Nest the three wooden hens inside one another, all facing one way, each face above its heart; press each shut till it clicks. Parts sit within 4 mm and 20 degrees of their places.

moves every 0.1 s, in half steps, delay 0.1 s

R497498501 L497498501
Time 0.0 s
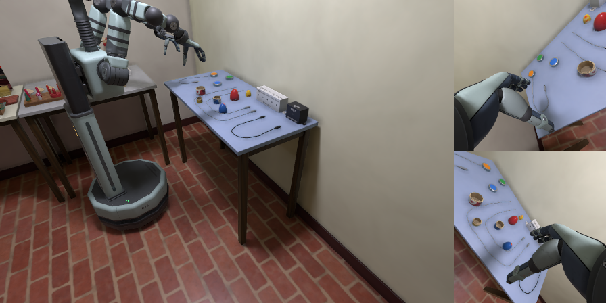C536 R459585557499600500574500567080t513490603i518589604m503590605r489590602e385524562 L411597653499600500425500433081t513510603i518411604m503411605r489410602e326529643

B499497504
B498490515
B497480530
B496470545
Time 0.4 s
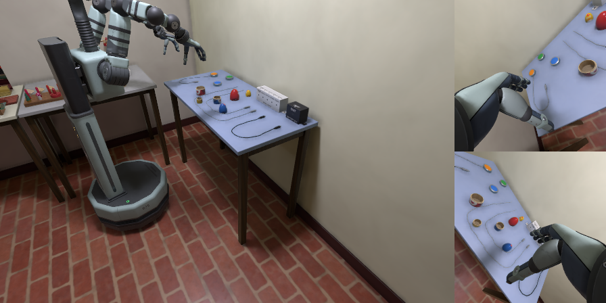C536 R460584559499600500573501569080t513490603i518589604m503590605r489590602e386524562 L409597654499600500427500431081t513510603i518411604m503411605r489410602e326529641

B494461556
B493455565
B493450573
L499500497 B494449576
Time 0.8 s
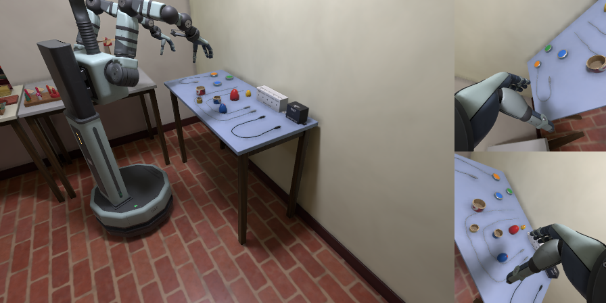C536 R469585569499600500560501580080t513490603i518589604m503590605r489590602e395524560 L403597654499600500440500420081t513510603i518411604m503411605r489410602e323529629

B494448576
B494451571
B494455565
B495463555
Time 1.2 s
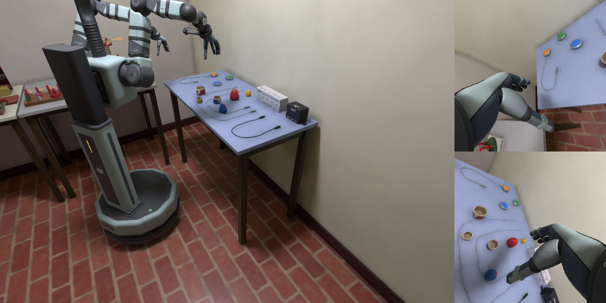C536 R479585584499600500542501591080t513490603i518589604m503590605r489590602e408524560 L396597653499600500458500409081t513510603i518411604m503411605r489410602e322529612

B496471544
B497481529
B498491514
hold
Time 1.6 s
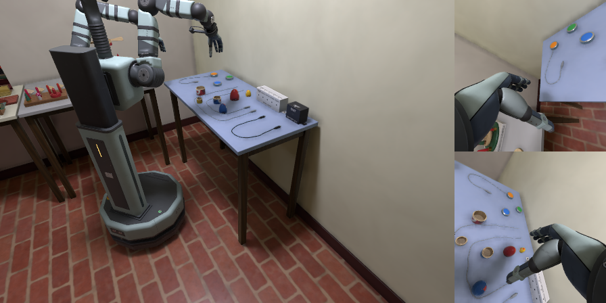C536 R482585593499600500531501595080t513490603i518589604m503590605r489590602e415524561 L392597652499600500469500405081t513510603i518411604m503411605r489410602e323529601

hold
hold
hold
hold
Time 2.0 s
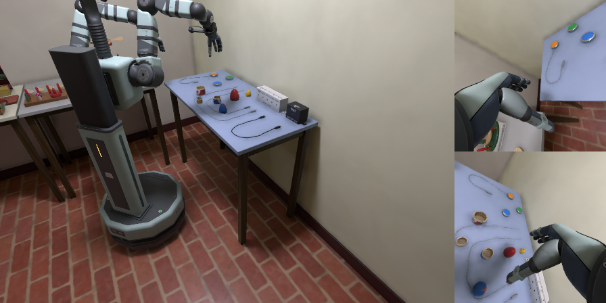C536 R481585593499600500531501595080t513490603i518589604m503590605r489590602e415524561 L391597652499600500469500405081t513510603i518411604m503411605r489410602e324529601

hold
R497498498
hold
hold
hold
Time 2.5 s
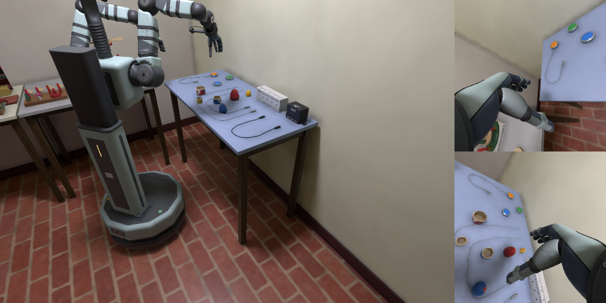C536 R481585593499600500531501595080t513490603i518589604m503590605r489590602e416524561 L391597652499600500469500405081t513510603i518411604m503411605r489410602e324529601

R511508509500510500500t500502501i500498501m500497500r500497500
R527520520500520500500t500506501i500494501m500494500r500494500
R544534536500524500500t500509501i500491501m500491500r500491500
R555544543501522498500t500511500i500490500m500489500r500490500
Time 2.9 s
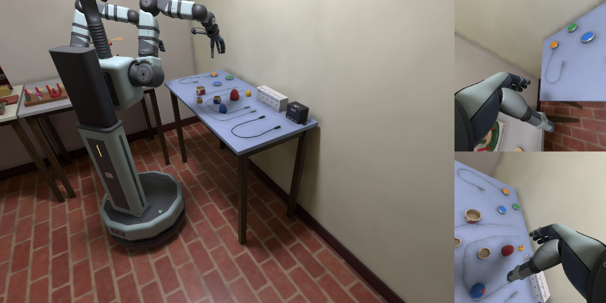C536 R485588596499600499539501592079t513494604i518584605m503585605r490585602e416525563 L391597652499600500469500405081t513510603i518411604m503411605r489410602e324529601

R566554550501524498500t500511500i500490500m500489500r500489500
R571560553501524498500t500508501i500496501m500498500r500494500
R572564554500524500500t500501500i500499500m500499500r500500499
R569566555500524500500t500501500i500498500m500498500r500499500
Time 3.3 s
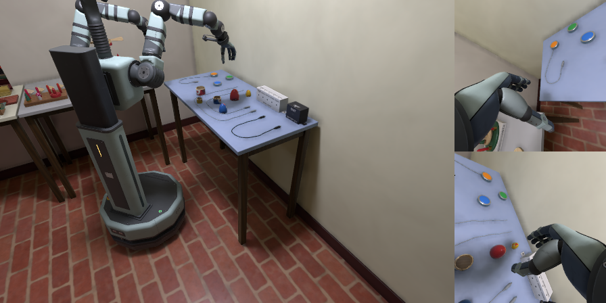C536 R500600607499600500554501584058t513505605i518575606m503576605r490575602e425531572 L392597652499600500469500405081t513510603i518411604m503411605r489410602e324529601

R568568554501524498500t500509500i500496500m500496500r500498500
R566570552501524498500t501523498i500490500m500493500
R566574550501524498500t500499500i500500499m500498500
R562578548501524498500t500493500
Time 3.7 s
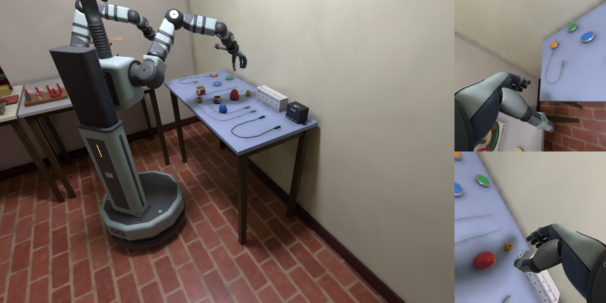C536 R515615618499600500568501573040t513518604i518569606m503571605r490573602e437542580 L391597652499600500469500405081t513510603i518411604m503411605r489410602e324529600

R555584543501524498500i500504500m500502500
R550588540501524498500e541582532
R539586532499524497500
R528580523499522497500
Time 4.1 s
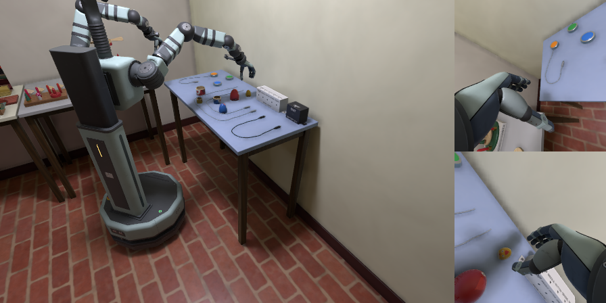C536 R527633627499600500580501560053t513507605i518573606m503573605r490573602e447557586 L392597652499600500469500405081t513510603i518411604m503411605r489410602e324529600

R516562513501522498500
R507548504501522498500
R499524502501514498500
hold
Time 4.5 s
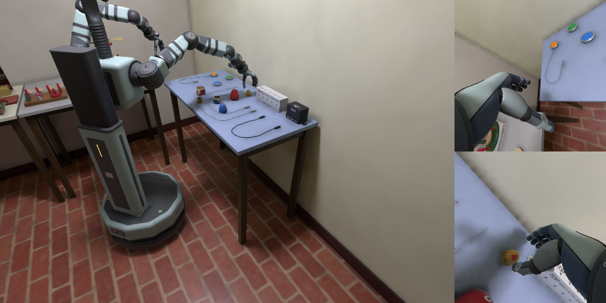C536 R530646629500600500588500547053t513507605i518572606m503573605r490573602e450568590 L392597652499600500469500405081t513510603i518411604m503411605r489410602e323529600

hold
hold
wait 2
R497494498
R495494497
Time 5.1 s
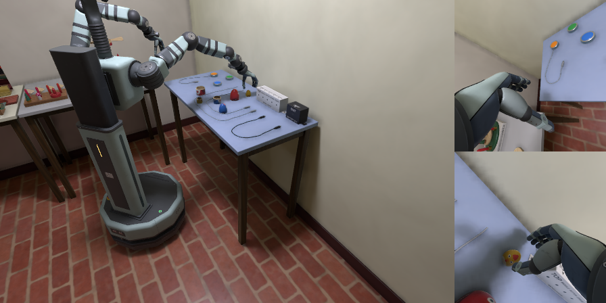C536 R530646630500600500589500546053t513507605i518572606m503573605r490573602e450569590 L391597652499600500469500405081t513510603i518411604m503411605r489410602e324529600

hold
hold
hold
R496510495t500502500i500498500m500496500r500496500
R495522492t500504500i500496500m500495500r500495500
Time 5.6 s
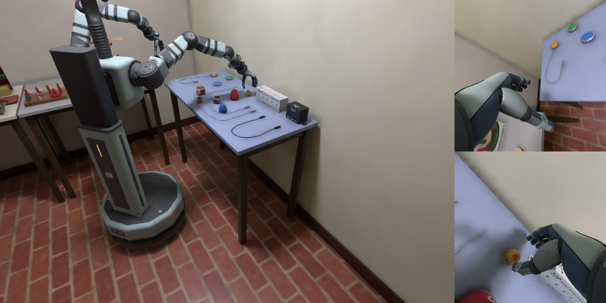C536 R530646629500600500589500546053t513507605i518572606m503573605r490573602e449568590 L391597652499600500469500405081t513510603i518411604m503411605r489410602e324529600

R495536492m500495500r500495500
R496540495t500503500i500496500m500495500r500495500
R498538496t500504500i500496500m500495500r500495500
R498528499i500495500m500495500r500495500
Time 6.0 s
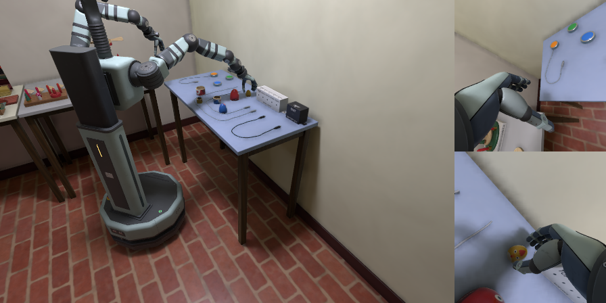C536 R529653628500600500589500546045t513510605i518568606m503567605r490568602e450572591 L391597652499600500469500405081t513510603i518411604m503411605r489410602e324529600

R497516498t500504500i500495500m500495500r500495500
R496508499t500504500i500494500m500495500r500495500
Rt500504500i500494500m500495500r500495500
Rt500505500i500494500m500495500r500495500
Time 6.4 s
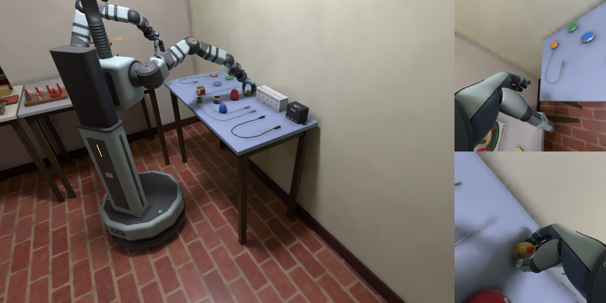C536 R529657628500600500589500546035t513514605i518562606m503561605r490561602e451574592 L392597652499600500469500405081t513510603i518411604m503411605r489410602e324529600

Rt500505500i500494500m500495500r500495500
Rt500503499i500498499m500499499r500494500
R498498499t500507498i500496498m500499499
Rt500512497i500494498m500498499
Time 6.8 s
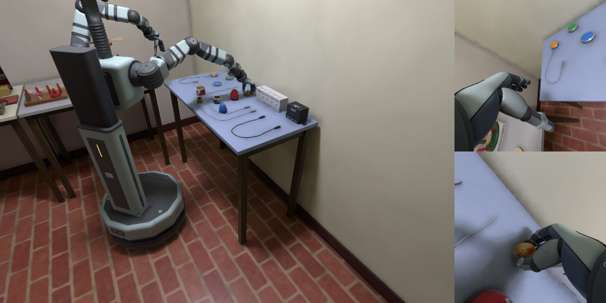C536 R529657628500600500589500546030t513515605i518558606m503557606r490555602e451575592 L391597652499600500469500405081t513510603i518411604m503411605r489410602e324529600

Rt501513497m500497499
Rt501512498i500493499
hold
Ri499492498m500496498
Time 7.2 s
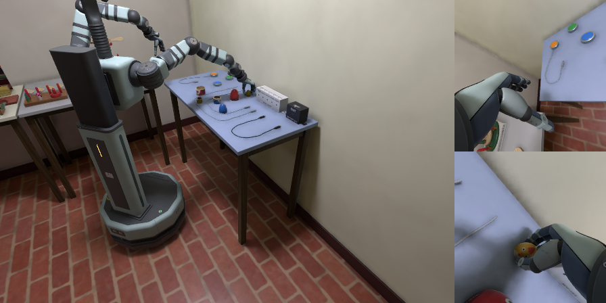C536 R529658628500600500589500546028t513517604i518559605m503558605r490552602e451575592 L391597652499600500469500405081t513510603i518411604m503411605r489410602e324529600

R498494499500502500500t501507499i499494499m500497499
R497478498500504500500
R497458498500508500500t501508499
R497438498500518500500
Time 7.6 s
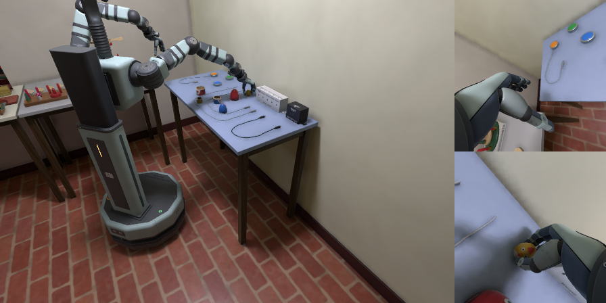C536 R529656628500600500589500545029t513517604i517558606m503558605r490552602e451574592 L392597652499600500469500405081t513510603i518411604m503411605r489410602e324529600

R493428496500526500500
R480430494500532500500
R464440489500538500500e446466513
R446458484500542500500
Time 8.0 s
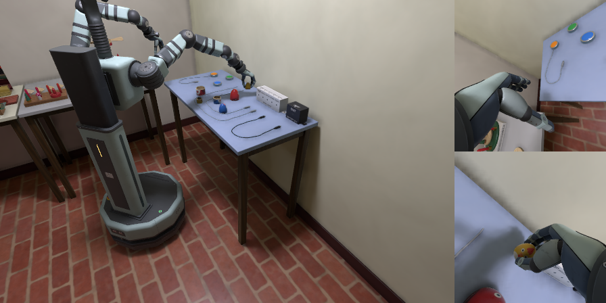C536 R528643628500600500596500529028t513517604i517558606m503558605r490552602e445565592 L391597652499600500469500405081t513510603i518411604m503411605r489410602e324529600

R434476481500542500500
R429488480500540500500
R428494479500540500500t500509498m500497499
R428496479500540500500
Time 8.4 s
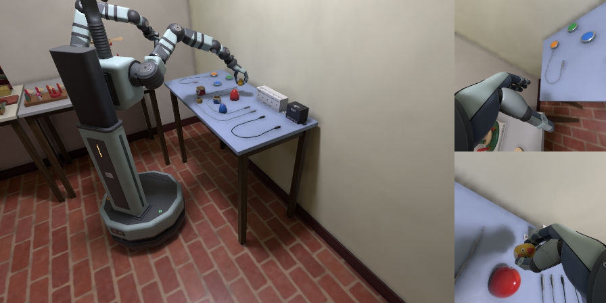C536 R515637624500600501600500500028t513517604i517558606m503558605r490552602e431559595 L391597652499600500469500405081t513510603i518411604m503411605r489410602e324529600

R426498478500540500500t500510498
R428498479500542500500m501496499
R428500479499542502500
R429502478499540502500e471482493
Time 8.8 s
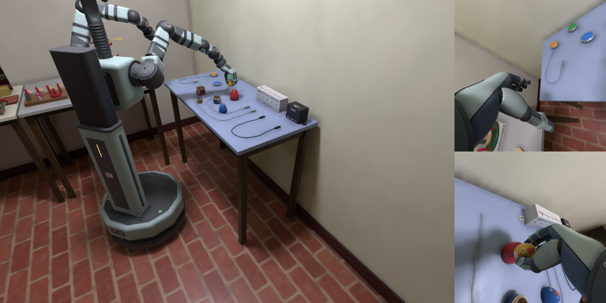C536 R501637620500600501596500470028t513517604i517558606m503558605r490552602e418556596 L391597652499600500469500405081t513510603i518411604m503411605r489410602e324529600

R429502478500540500500e483474486
R428502479500540500500e491474485
R428504479499540502500e498478484
R429504478499542502500e505480484
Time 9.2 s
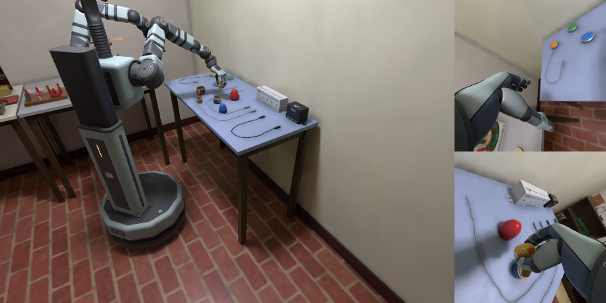C536 R486638616500600501583500444028t513517604i517558606m504558605r490552602e413550593 L391597652499600500469500405081t513510603i518411604m503411605r489410602e324529601

R429504478500542500500e510482485
R428506479500542500500e507486490
R428506479500540500500i500494498m500496499
R428508479499540502500
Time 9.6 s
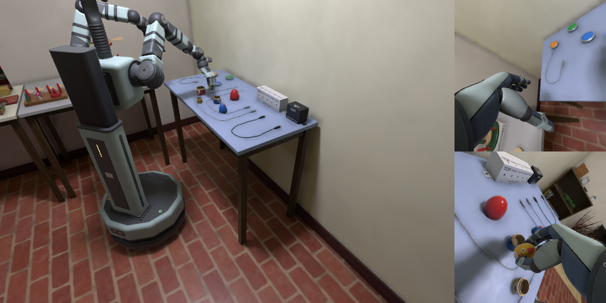C536 R471639612501600500562500422028t513517604i517558606m504558605r490552602e414546589 L391597652499600500469500405081t513510603i518411604m503411605r489410602e324529600

R430512479499540502500
R443516482500534500500
R457516486500526500500
R477510492500514500500
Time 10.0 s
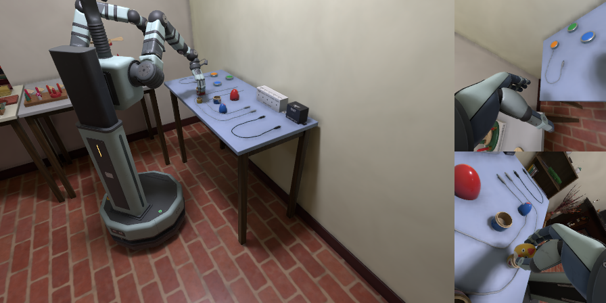C536 R457641608501600500539500408028t513517604i518558605m504558605r490552602e416544588 L391597652499600500469500405081t513510603i518411604m503411605r489410602e324529601

hold
hold
R499498497501500503500
hold
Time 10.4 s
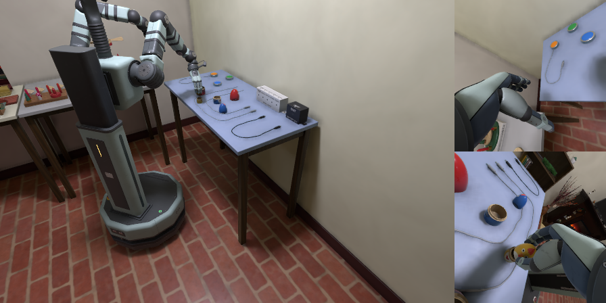C536 R454643607501600500533500405028t513517604i518558605m504558605r490552602e417544588 L391597652499600500469500405081t513510603i518411604m503411605r489410602e324529601

R501498498500500500500
R499502497502500497500
R495516482514500493500
R492530468528500490500
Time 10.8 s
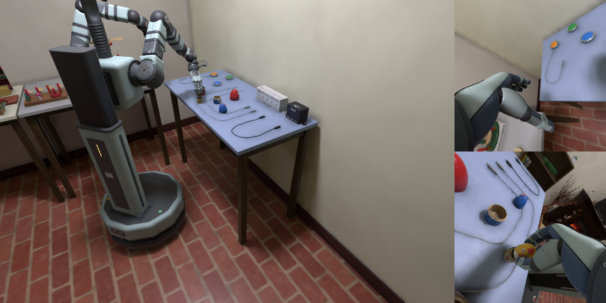C536 R454643607500600500532500405028t513517604i518558605m504558605r490552602e417544588 L391597652499600500469500405081t513510603i518411604m503411605r489410602e324529601

R491528466536500488500
R492518476536500488500
R494512487524500492500
R496512495
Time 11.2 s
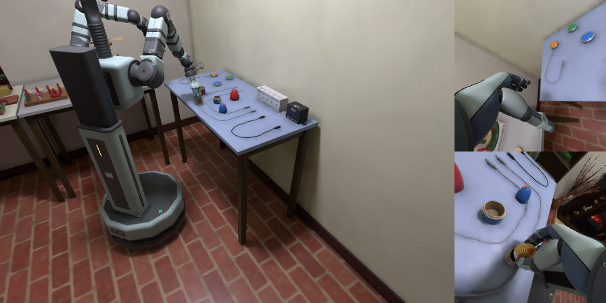C536 R453648602509597523533519408028t513517604i518558605m504558605r490552602e421538581 L391597652499600500469500405081t513510603i518411604m503411605r489410602e324529601

R500508500
R501504503
R501502503
R499500504494500501500
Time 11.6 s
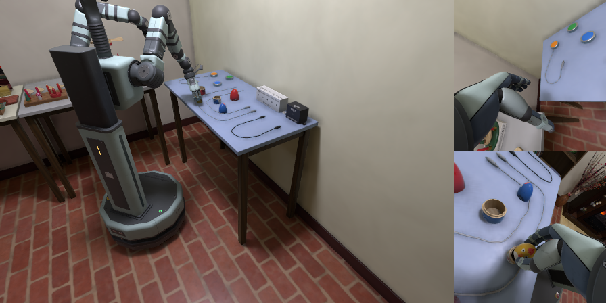C536 R453650602510596527534522408028t513517604i518558605m504558605r490552602e422538581 L391597653499600500469500405081t513510603i518411604m503411605r489410602e324529601

R503500507489500502500
R503500509485500505500
R502500508481500507500
R501502510477500509500
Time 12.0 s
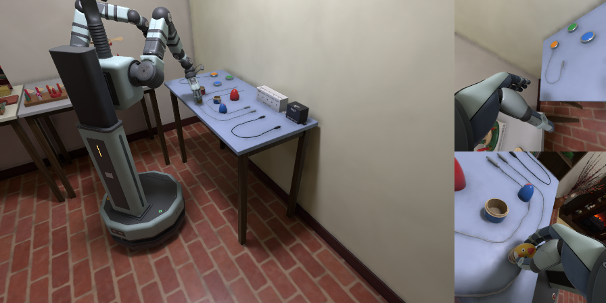C536 R454650604508598520533517407028t513517604i518558605m504558605r490552602e422540584 L391597652499600500469500405081t513510603i518411604m503411605r489410602e324529601

R503504509473500509500t501511498m500495498
R503506509473498509500
R501510506482498505500t502511498
R501514503i499493499
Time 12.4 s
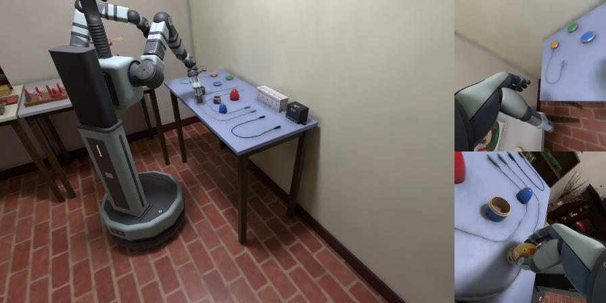C536 R454650605502600503533502406028t513518604i518558605m503558605r490552602e421547590 L391597652499600500469500405081t513510603i518411604m503411605r489410602e324529601

R500512500497500501500
hold
hold
hold
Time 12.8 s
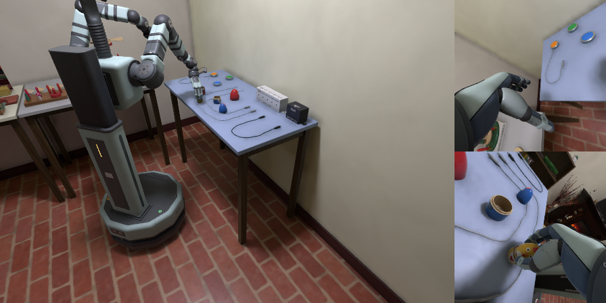C536 R454652605501600499533499405028t514517604i517558605m503559605r490552602e420549591 L391597652499600500469500405081t513510603i518411604m503411605r489410602e324529601

R497508498t499513498i500491498m500493499
R497512498t500522494i500487496m501491497
R498516499t500525493i500485496m501490497
R498518499
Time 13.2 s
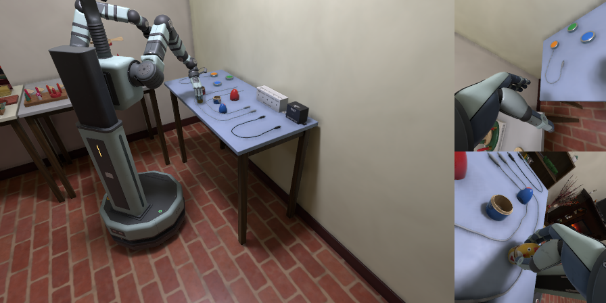C536 R454652605501600499533499405028t514517604i517558605m503559605r490552602e420549592 L391597652499600500469500405081t513510603i518411604m503411605r489410602e324529601

R498520499
R498520499t501526492i499486496m500492498
R497514498r500496499
hold
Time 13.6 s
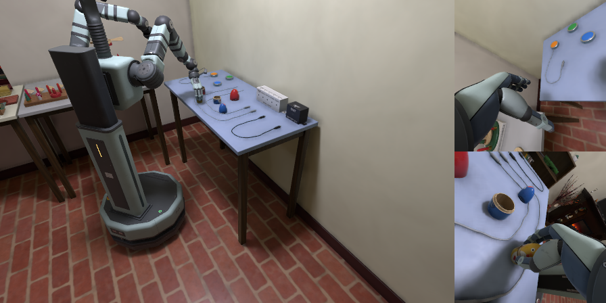C536 R454653606501600499532499405026t514519604i518556605m503560605r489553602e421550592 L391597652499600500469500405081t513510603i518411604m503411605r489410602e324529601

Rt500523493m501490497
hold
hold
R499506497
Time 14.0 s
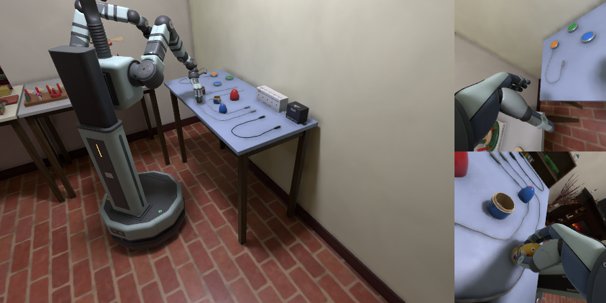C536 R454653606501600500532499405026t515519604i518556605m503560606r489552602e421550592 L391597652499600500469500405081t513510603i518411604m503411605r489410602e324529601

R499496497t498519495i500489497m501491497r501497499
R499480497t498516496i500491497r501498499
R498468496500500500500t498515497m501492498
R496474495t498514497i499492498m500492498r500498499
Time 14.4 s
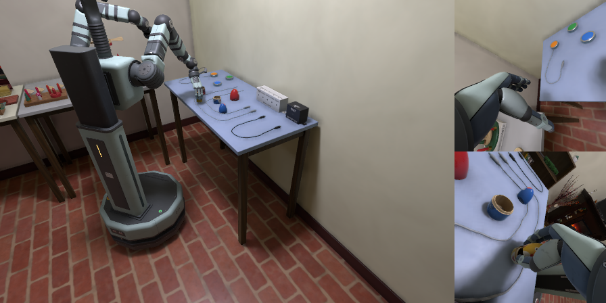C536 R454651606500600499533499406020t514522604i518553604m504557605r490551602e420549591 L392597653499600500469500405081t513510603i518411604m503411605r489410602e324529601

Rt501509498i499496499m500495499
hold
Rt501508498m500495499r500501501
hold
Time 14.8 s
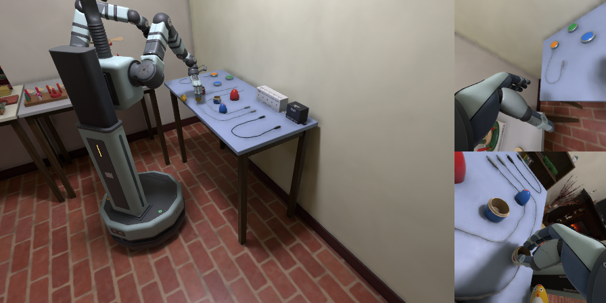C536 R454649605500600499533499406018t513523604i517551604m503557605r489550601e420547590 L391597652499600500469500405081t513510603i518411604m503411605r489410602e324529600

hold
Rr500499500
hold
hold
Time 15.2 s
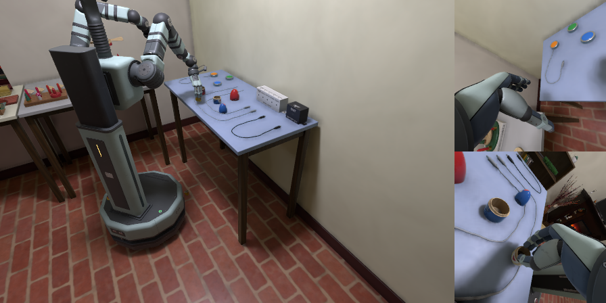C536 R454649605501600499533499406018t513523604i517551604m503556606r490551602e420547590 L391597652499600500469500405081t513510603i518411604m503411605r489410602e324529601

R500500500
hold
hold
hold
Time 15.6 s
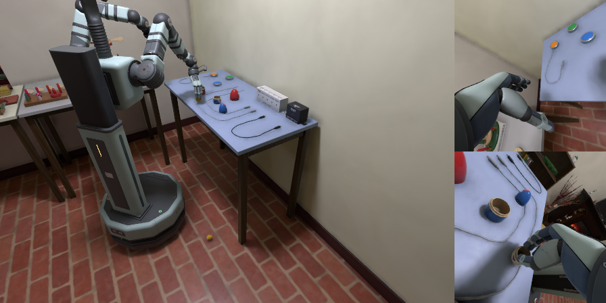C536 R454649606501600499533499406018t513523604i517551604m503556606r490550602e420547590 L391597652499600500469500405081t513510603i518411604m503411605r489410602e324529601

hold
hold
hold
hold
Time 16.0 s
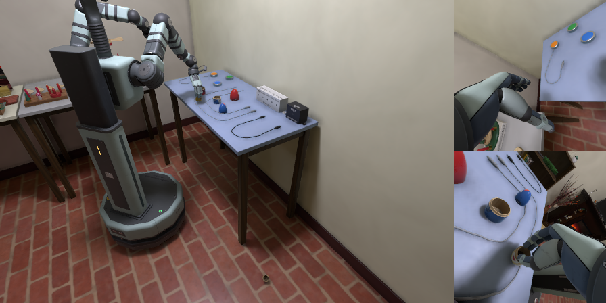C536 R454649606501600499533499406018t513523604i517551604m503556606r490550602e420547590 L391597652499600500469500405081t513510603i518411604m503411605r489410602e324529601

hold
hold
hold
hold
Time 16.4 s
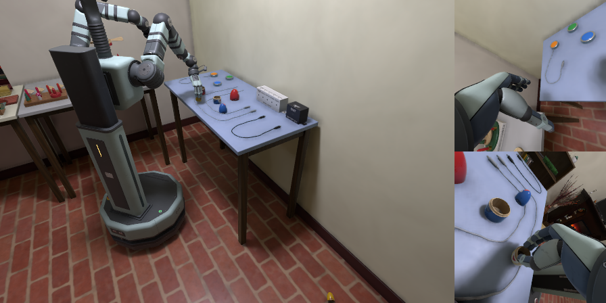C536 R454649606501600499533499406018t513523604i517551604m503556606r490550602e420547590 L391597652499600500469500405081t513510603i518411604m503411605r489410602e324529601

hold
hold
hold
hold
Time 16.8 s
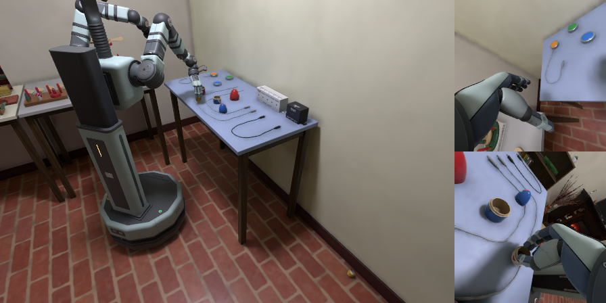C536 R454649606501600499533499406018t513523604i517551604m503556606r490550602e420547590 L391597652499600500469500405081t513510603i518411604m503411605r489410602e324529601

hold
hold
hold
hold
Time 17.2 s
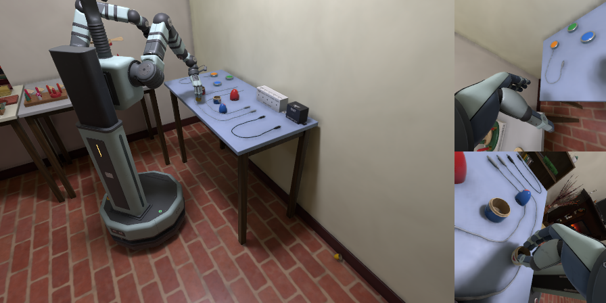C536 R454649606501600499533499406018t513523604i517551604m503556606r490550602e420547590 L391597652499600500469500405081t513510603i518411604m503411605r489410602e324529601

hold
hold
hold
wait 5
R496500495507500490500
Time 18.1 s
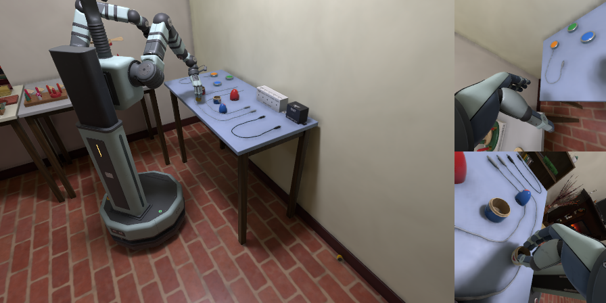C536 R454649606501600499533499406018t513523604i517551604m503556606r490550602e420547590 L391597652499600500469500405081t513510603i518411604m503411605r489410602e324529601

R493502493514500483500
R491502492517500478500
R492504495517500478500
R493508496514500483500
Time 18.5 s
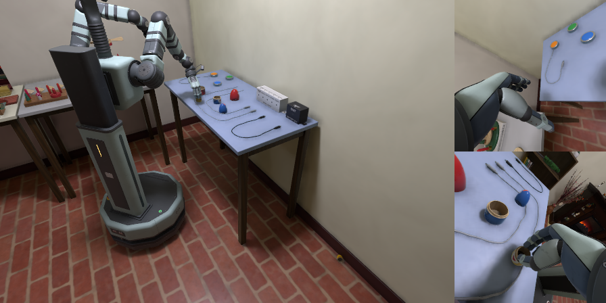C536 R453650605513599508533504406018t513523604i517551604m503556606r490550602e418545589 L391597652499600500469500405081t513510603i518411604m503411605r489410602e324529601

R495510497509500487500
R498508496504500493500
hold
R499502497
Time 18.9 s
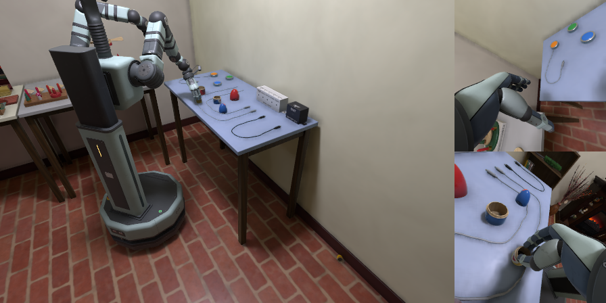C536 R453651605521597514533506406018t513523604i517551604m503556606r490550602e415545589 L391597652499600500469500405081t513510603i518411604m503411605r489410602e324529601

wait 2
R498498499
Rr500499500
Rt500502499i500503501m500501499r500505501
Rt500491501i500514502m500509500r500513501
